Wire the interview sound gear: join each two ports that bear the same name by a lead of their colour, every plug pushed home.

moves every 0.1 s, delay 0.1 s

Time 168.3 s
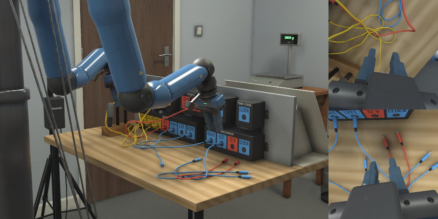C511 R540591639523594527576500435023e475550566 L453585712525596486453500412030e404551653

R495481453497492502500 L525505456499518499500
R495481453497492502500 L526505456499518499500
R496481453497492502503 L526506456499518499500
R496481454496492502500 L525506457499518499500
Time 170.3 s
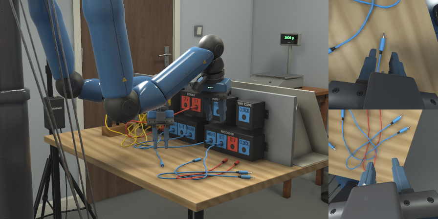C511 R536574599511597523589501455033e467553550 L492610643503594466400500492027e415552639

L501509496
L502518493
L502523491
L502525491
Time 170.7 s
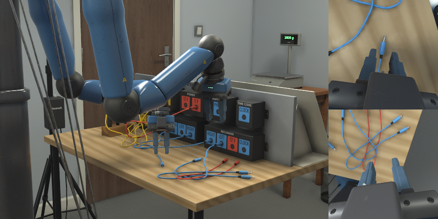C511 R536574599511597523589501455033e467553550 L493615641503594466400500492027e415552639

L502521494501500500500
L501514498
L500506500
hold
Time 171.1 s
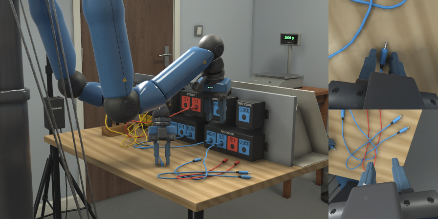C511 R536574599511597523589501455033e467553550 L494623639503594466400500492027e417551638

hold
L500501501500500500473
hold
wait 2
L499501500
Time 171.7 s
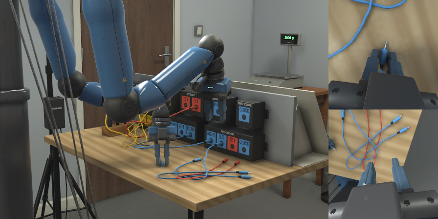C511 R536574599511597523589501455033e467553550 L494623639503594466400500492014e417551639

hold
hold
hold
L499487500
L500474500500499500500
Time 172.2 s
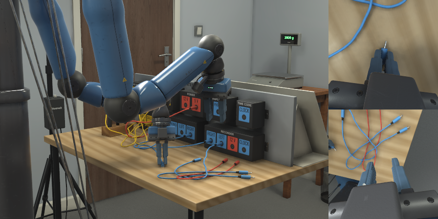C511 R536574599511597523589501455033e467553550 L494623639503594466400500492010e417551638

L501468502500494500500
L501469503499489501500
L501476505499485500500
L501485506500483500500
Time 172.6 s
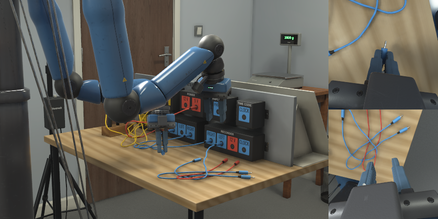C511 R536574599511597523589501455033e467553550 L494611640506594467401500483010e414552638

L501490507500482500500
L502491507500482500500
L502490507500482500500
L502490507500482500500
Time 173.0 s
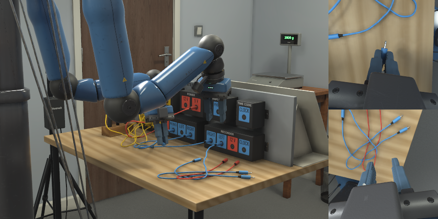C511 R536574599511597523589501455033e467553550 L494605643514594469409500458010e410553637

L502490507500482500500
L502490508500482500500
L503490508500482500500
L504491507500482500500
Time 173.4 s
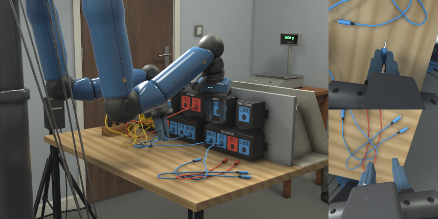C511 R536574599511597523589501455033e467553550 L495601646522594474425500434010e407553636

L505491506500482500500
L507491506500482500500
L508490506500482500500
L510490507501482500500
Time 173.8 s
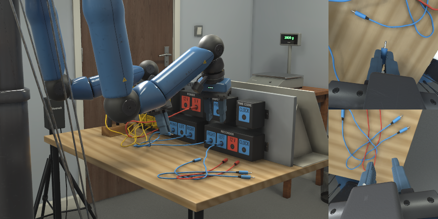C511 R536574599511597523589501455033e467553550 L498597649529594481446500416010e406553636

L511491506500482500500
L512491506500482500500
L512491506500482500500
L512491505500482500500
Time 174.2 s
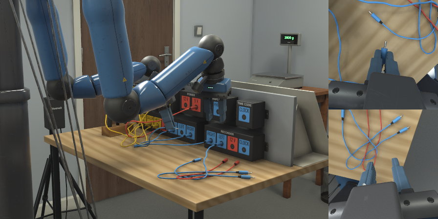C511 R536574599511597523589501455033e467553550 L502593652532594490471500404010e408553636

L512491505500482500500
L512491506500482500500
L512491507500482500500
L512491506500482500500
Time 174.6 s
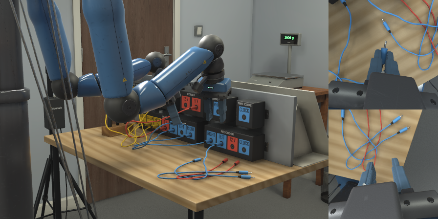C511 R536574599511597523589501455033e467553550 L508589654534594499498500400010e412552637

L513491506501482500500
L514492507501482500500
L517493509500482499500
L520494512500482500500
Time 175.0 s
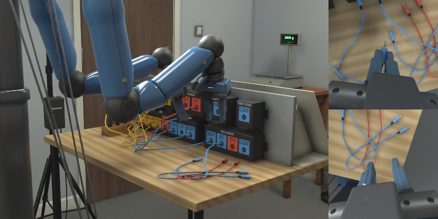C511 R536574599511597523589501455033e467553550 L514585657533594509526501403010e419551637

L527496517500482500500
L533499520500483500500
L536501523500484500500
L535500523500486500500
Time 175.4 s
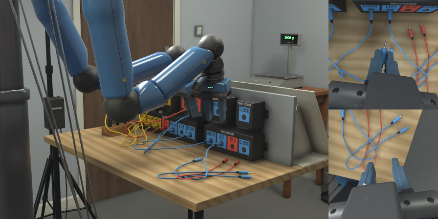C511 R536574599511597523589501455033e467553550 L525584664529594518551500414010e432546640

L528499520500491500500
L520499515
L510499508500499499500
hold
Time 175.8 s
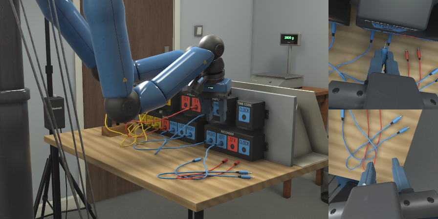C511 R536574599511597523589501455033e467553550 L538584673526594521563501422010e445538644

L499499500500500500500
hold
hold
hold
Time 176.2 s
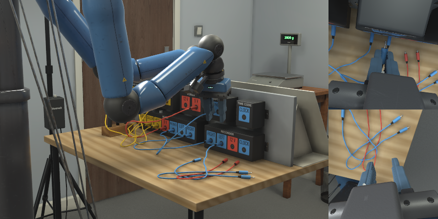C511 R536574599511597523589501455033e467553550 L539584674526594521563500422010e446538644

L503500503
L507500507
L508499507
L507499506
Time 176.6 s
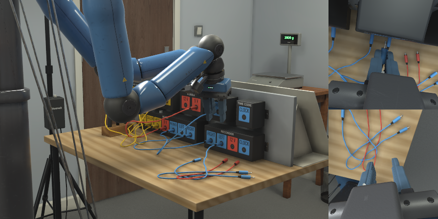C511 R536574599511597523589501455033e467553550 L540584675526594521563500422010e447536645

L507500505500500499500
L507500505
L507500506
L508499507501500499500
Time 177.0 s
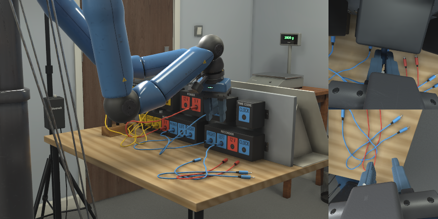C511 R536574599511597523589501455033e467553550 L543584677526594521563500422010e450534646

L510499508
L512498509502500498500
L509498507502500497500
hold
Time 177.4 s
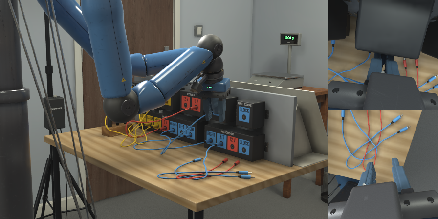C511 R535574599511597523589500455033e467553550 L544584678525595521563501422010e452532647

L504499503501500497500
L500500500501500498500
L499500499
L499500499500500500500
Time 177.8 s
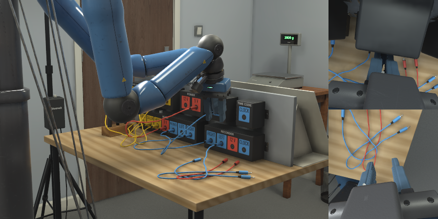C511 R536574599511597523589501455033e467553550 L544584678527594521563500422010e451533646

hold
hold
L500500499500500500514
hold
